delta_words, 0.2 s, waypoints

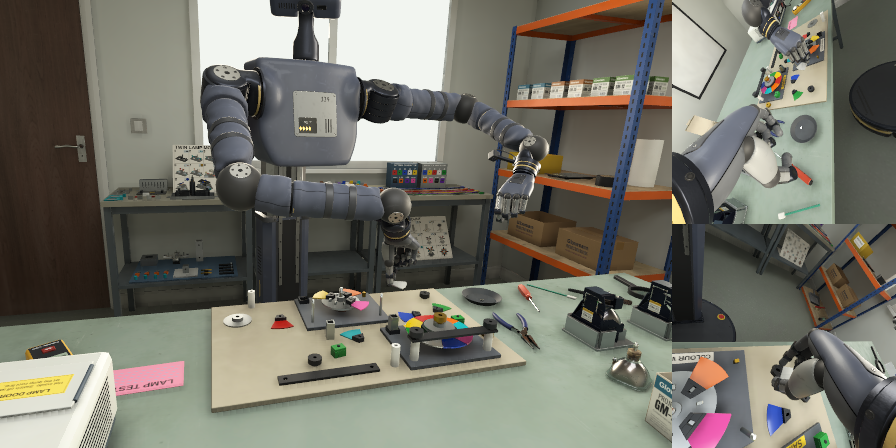R 148 365 948, 0 100 -1, 36 1 93, 10, tips 15 28 125, 16 63 126, 6 43 67, -10 41 59, -22 41 54. L 462 256 1095, 0 100 0, 67 0 75, 17, tips 17 -25 106, 17 -69 108, 6 -44 74, -10 -40 66, -22 -39 60. Base. Camera 444, 1 24 97, 100 -3 0

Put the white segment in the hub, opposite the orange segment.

R left 19 up 14 near 10 cw 20 close 10t501507498i500493498m500500500r500500501l501500501 L right 0 tipaway 0 open 1t500500501i499500500m500500500r500500499l500500500 B500500500
